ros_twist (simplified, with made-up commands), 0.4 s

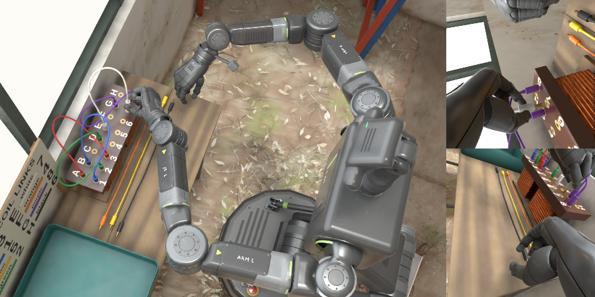R 516 -230 63, -9 23 -97, 56 82 14, 9, tips 15 30 124, 16 65 125, 6 44 74, -10 41 66, -21 39 59. L 657 -104 171, 84 3 -54, -3 100 0, 1, tips 15 -36 124, 16 -58 125, 7 -45 63, -10 -43 56, -22 -42 51. Base. Camera 341 439 1509, 1 -35 -94, -94 -32 10

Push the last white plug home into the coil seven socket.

right_twist: {linear: {x: 0.000, y: 0.000, z: 0.000}, angular: {x: 0.00, y: 0.00, z: 0.00}}
right_gripper: {position: 0.009}
right_thumb: {thumb_x: 0.000, thumb_y: 0.000, thumb_z: 0.000}
right_index: {index_x: 0.000, index_y: 0.000, index_z: 0.000}
right_middle: {middle_x: 0.000, middle_y: 0.000, middle_z: 0.000}
right_ring: {ring_x: 0.000, ring_y: 0.000, ring_z: 0.000}
right_little: {little_x: 0.000, little_y: 0.000, little_z: 0.000}
left_twist: {linear: {x: 0.004, y: 0.008, z: -0.013}, angular: {x: -0.11, y: -0.06, z: 0.00}}
left_gripper: {position: 0.000}
left_thumb: {thumb_x: 0.000, thumb_y: 0.000, thumb_z: 0.000}
left_index: {index_x: 0.000, index_y: 0.000, index_z: 0.000}
left_middle: {middle_x: 0.000, middle_y: 0.000, middle_z: 0.000}
left_ring: {ring_x: 0.000, ring_y: 0.000, ring_z: 0.000}
left_little: {little_x: 0.000, little_y: 0.000, little_z: 0.000}
cmd_vel: {linear: {x: 0.000, y: 0.000}, angular: {z: 0.000}}
